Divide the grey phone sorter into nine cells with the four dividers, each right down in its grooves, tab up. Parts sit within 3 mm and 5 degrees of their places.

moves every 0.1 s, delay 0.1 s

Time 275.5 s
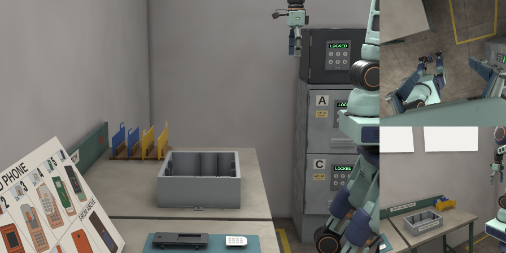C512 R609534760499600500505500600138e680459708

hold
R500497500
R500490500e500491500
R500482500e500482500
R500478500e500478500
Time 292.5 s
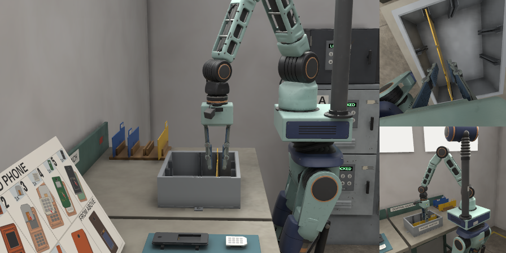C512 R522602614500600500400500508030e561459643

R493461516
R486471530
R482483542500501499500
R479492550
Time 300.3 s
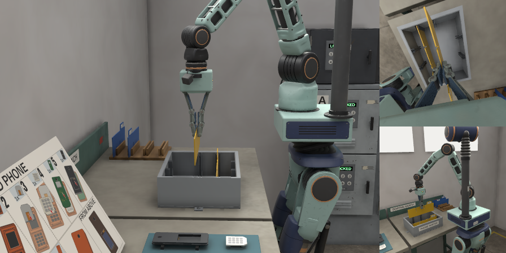C512 R506579615500600501400500507002e565455651

hold
hold
R500502501
R500505500
R500509500499500501500
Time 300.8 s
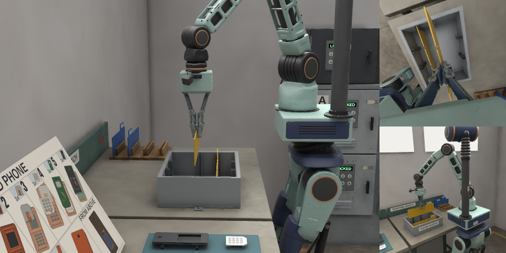C512 R506580615500600500400500508002e565455650

R501512499
R501513500
R500513500
R500515500
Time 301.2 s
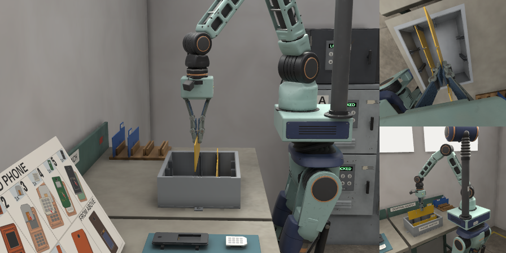C512 R507585614499600500400499508002e563456649

R500516500
R501518500
R500520500
R500522500
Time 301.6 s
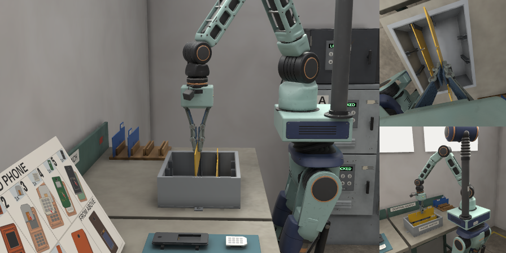C512 R507592614499600500400499508002e560458647

R500523500
R500523500
R500521499
R500518500
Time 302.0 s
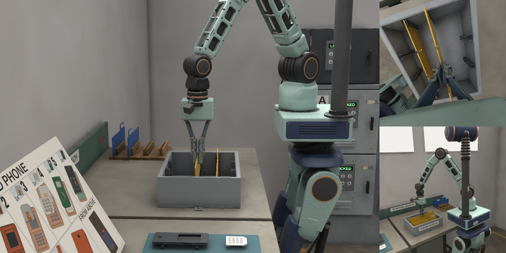C512 R507602614499600500400499508002e554463643

R500514500
R500509500
R500504500
R500503500
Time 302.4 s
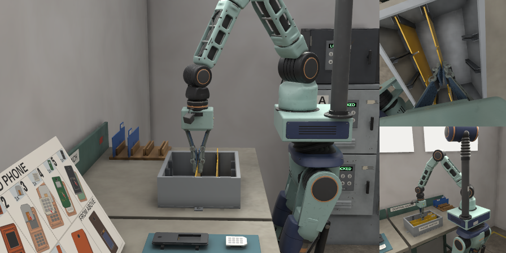C512 R507608614499600500400499508002e550466641

hold
hold
R500500500
hold
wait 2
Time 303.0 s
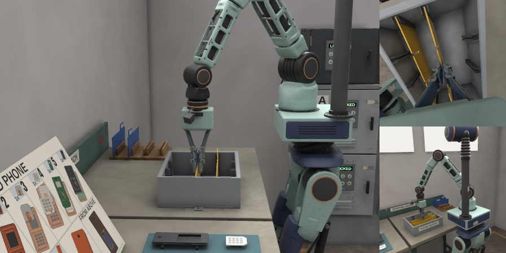C512 R507608614499600500400499508002e551466641

R499500500500500500524
hold
hold
hold
hold
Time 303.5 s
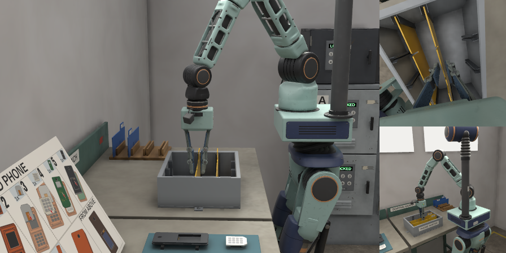C512 R507608614499600500400499508027e550466641

hold
R500499500
R500495500
R501486500
R501473500
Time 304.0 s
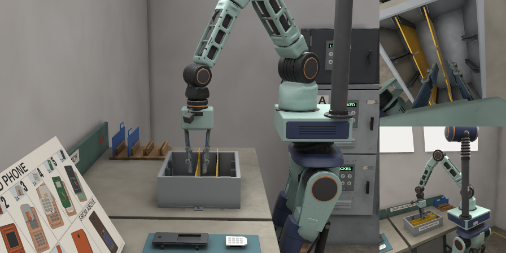C512 R507607614499600500400499508030e551465641

R499463503
R495458509
R490462518
R483474532
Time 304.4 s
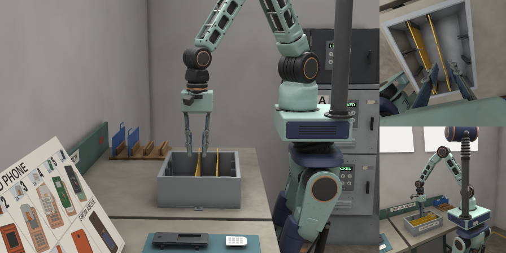C512 R506592616499600499400499507030e559458648

R477485543
R475494548
R474499548
R474501549500501499500
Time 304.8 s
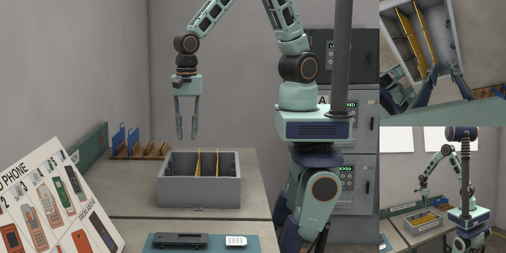C512 R497584633499600499400499507030e560456656

R473500549
R474500549
R474500550
R474500549e484508512
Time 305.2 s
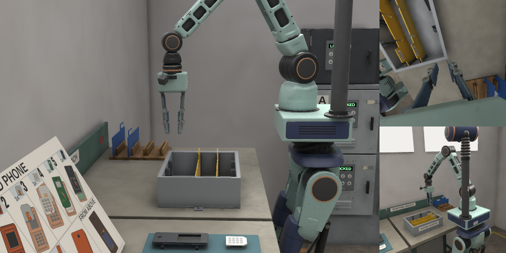C512 R486584654500600499400500508030e553458663

R473500549e482509512
R473500548
R473500549500501501500
R474500550
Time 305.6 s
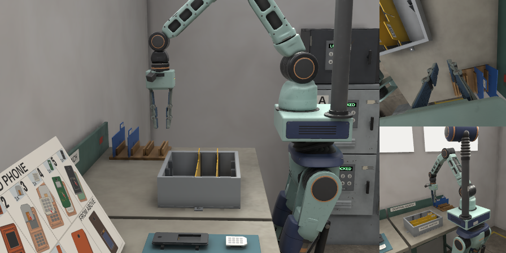C512 R475584675500600499400500508030e545462670

R474500550
R473500549
R474501548501501500500
R474500549
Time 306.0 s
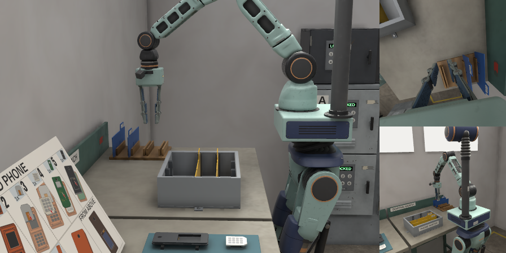C512 R462584700500600499400500509030e534471682

R474501547
R474501548
R475504546
R479506538
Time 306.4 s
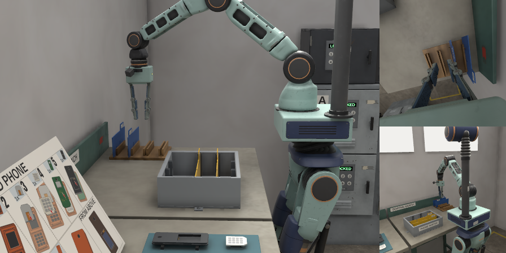C512 R452584718500600499400501510030e527480690

R484508528e486525513
R490509517
R495509508
R497505503
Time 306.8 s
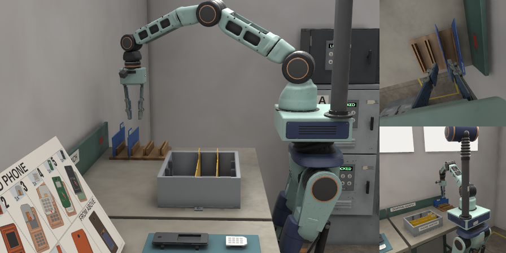C512 R446588731500600499401500510030e521491697

R499502501
hold
hold
hold
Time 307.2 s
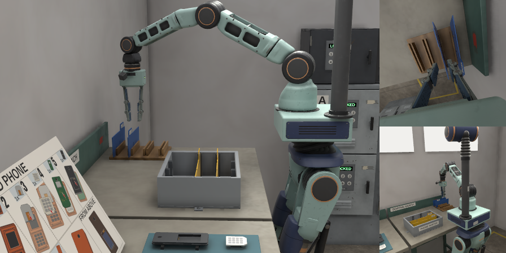C512 R445589732500600499401500510030e521492697

R499506500
R499512500
R499522500
R499529501
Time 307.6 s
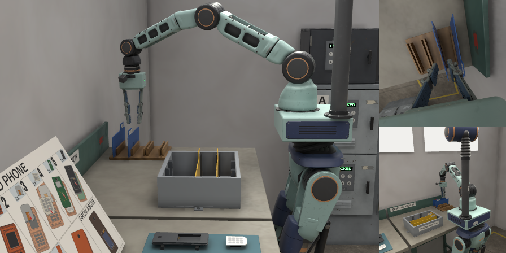C512 R445593732500600499401500510030e520493698

R499531501
R500527501
R500518500
R500510500
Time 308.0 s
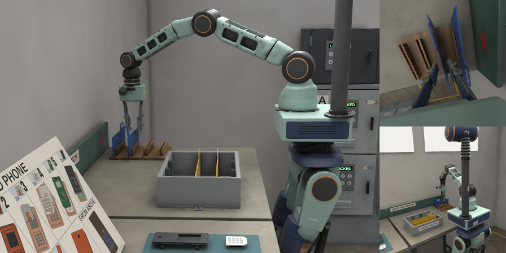C512 R444605733500600499401500510030e518499699

hold
hold
hold
R500500500500500500470
hold
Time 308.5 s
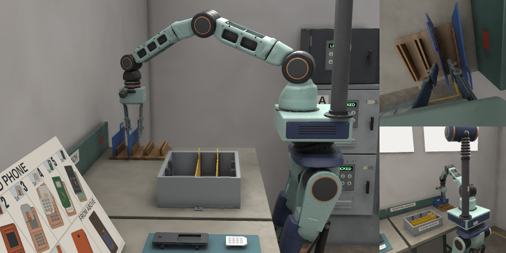C512 R444606733500600499401500510030e517500699

hold
hold
hold
hold
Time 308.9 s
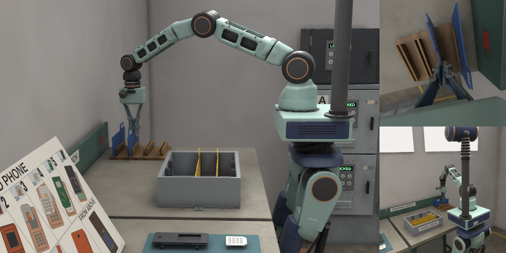C512 R444606732500600499401500510002e517500699

hold
hold
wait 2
R500494500
R500486500
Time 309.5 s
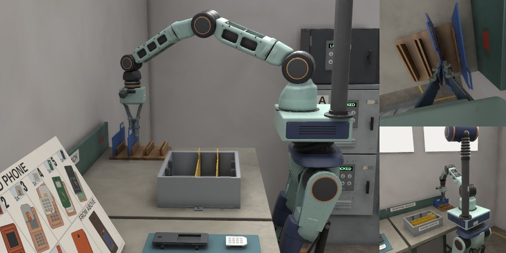C512 R444606732500600499401500510002e517500699

R500474500
R500462500
R501453498500501500500
R504451494500503500500
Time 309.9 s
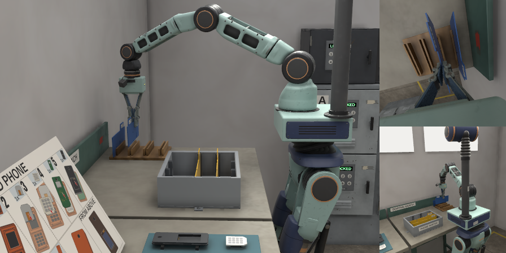C512 R445591732499600499401499511002e521492698

R512458482500507500500
R521470469500511499500
R526482459500515499500e522464468
R529491454500518499500
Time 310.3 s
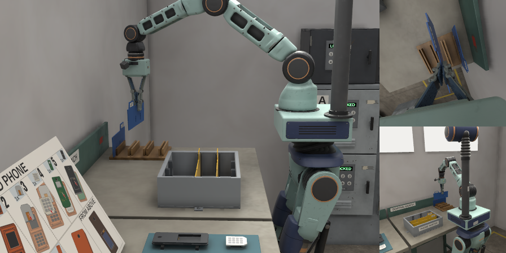C512 R451577723499600500403499523002e527481692

R530498453500519499500
R531500453500519499500
R531500453500519500500
R530499453499519500500
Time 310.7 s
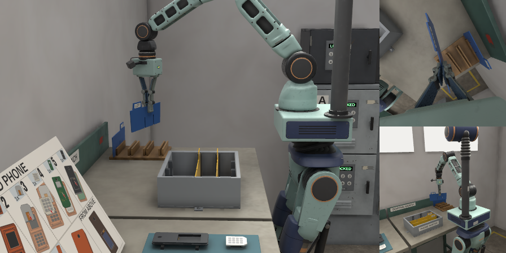C512 R464576702499600500413499549002e537468678

R531500453499520499500
R530500453500520499500
R531500452500519499500
R530499453500519499500
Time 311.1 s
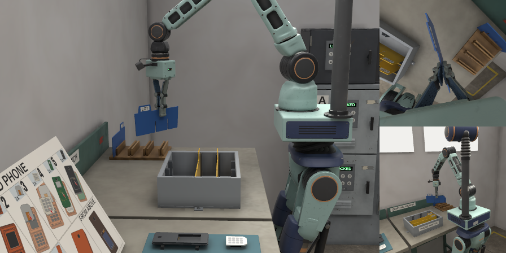C512 R476576681499600501431499572002e549460668

R530500453499519500500
R530500452499519500500
R531500453499519500500
R530500454500519499500
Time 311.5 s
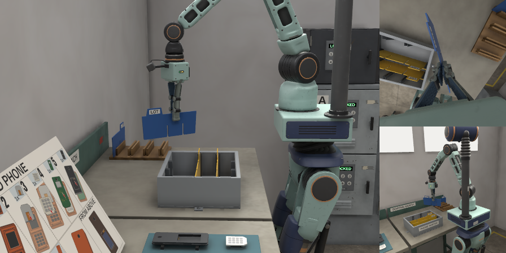C512 R490576661498600501454499589002e560454662

R530500452500520499500
R530500452499520499500
R530500454499519500500
R530501455499519500500
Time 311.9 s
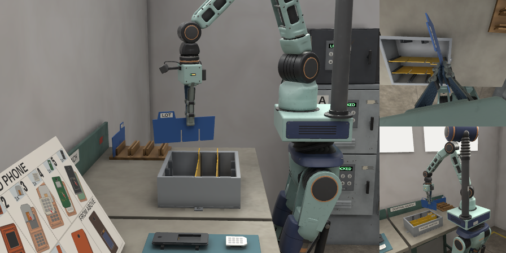C512 R503576640499600501482499598002e569452658

R526503461500517500500e511500488
R520505467500515500500
R514507477499510499500
R508507488499505499500
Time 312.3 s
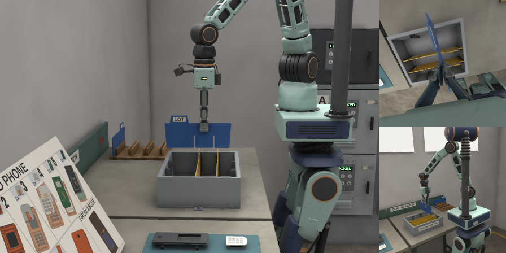C512 R513578624499600501505499600002e574451653

R503505495
R501503498
hold
hold
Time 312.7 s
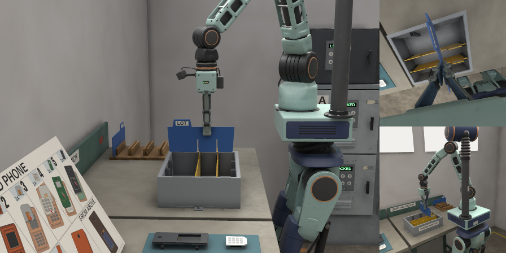C512 R514580622500600500508500600002e574452651

hold
R500502500
R500505500
R500509500
R501512500
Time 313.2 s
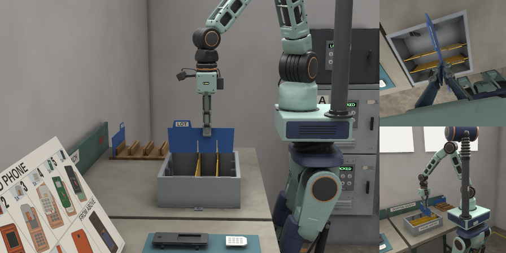C512 R514581622500600500508500600002e573452651

R501513500499500501500
R500513500
R500514500
R500516499
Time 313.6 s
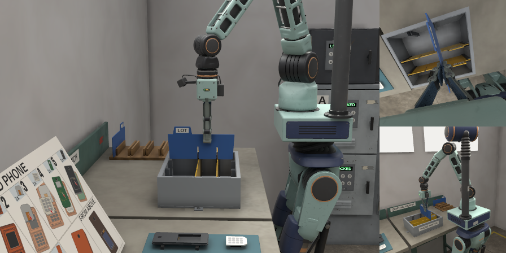C512 R514586622499600500508500600002e571454649

R500519499
R500520500
R500521501
R501522500
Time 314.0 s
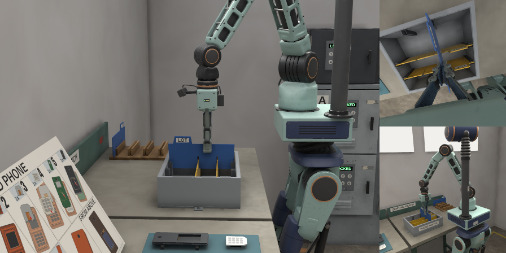C512 R514594621499600500508500600002e566456644

R501523500500499500500
R500521500
R500518500
R500514500
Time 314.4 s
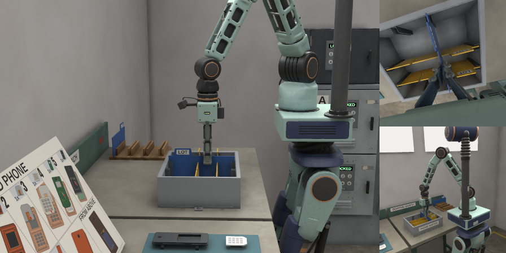C512 R515604621499600500507500600002e560461640

R500508500
R500504500
hold
hold
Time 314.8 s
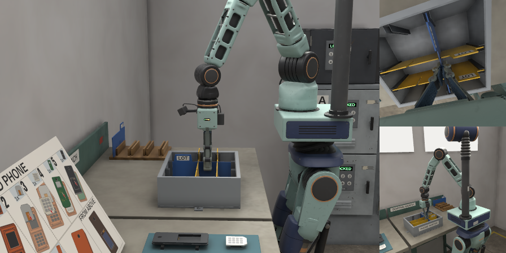C512 R515608621499600499507501600002e557463639

hold
R500500500
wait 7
R500500500500500500524
hold
hold
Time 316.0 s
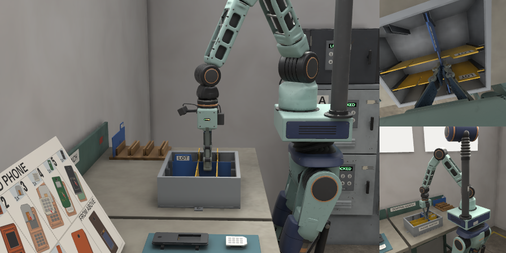C512 R515608621499600500507501600007e557463639

hold
hold
hold
R500499500
R500495500
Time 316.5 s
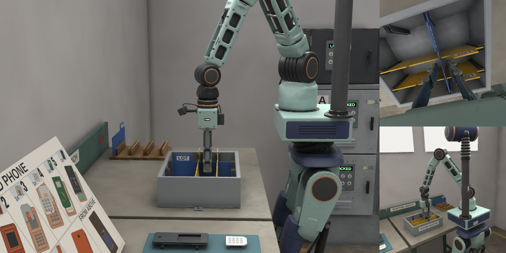C512 R515608621499600500507500600030e557462639

R500488500
R500476500
R499465502500502500500
R495458506500505500500
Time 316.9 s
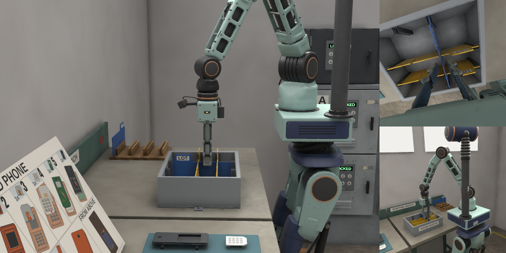C512 R514598622499600499508501600030e564458643

R489460513500509499500
R478470525500513499500
R469482536501517500500
R465493541501519500500
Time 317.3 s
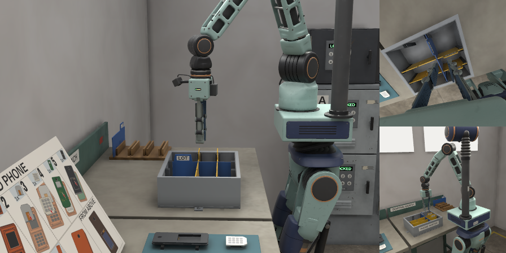C512 R508585629499600499522501597030e568454650

R463498542500519500500
R463500543500519500500
R464500543500519500500
R464500543501519500500
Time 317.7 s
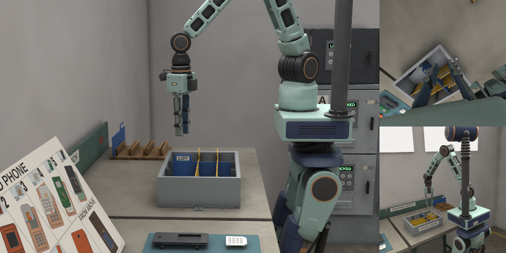C512 R492584648500600499549501587030e561456652

R464500542501518500500
R464500542501518501500
R464500542500518501500
R464500542500519501500
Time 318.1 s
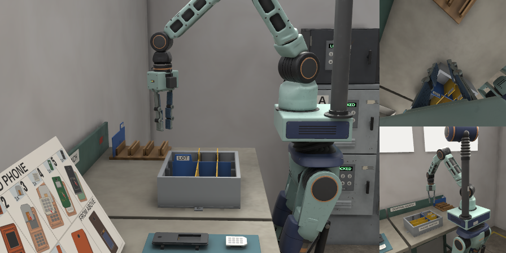C512 R477584667500600500571500570030e549462654

R464500542501519501500e471521506
R464500542501518501500e470523507
R464500541500518501500
R463500543500519501500
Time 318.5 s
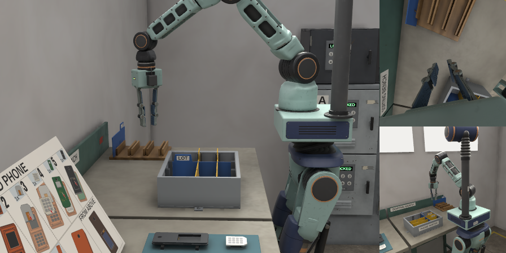C512 R459584688500600500590500544030e532474660

R464500542500519501500
R464500542501519501500
R463500542501518501500
R463502542500518501500
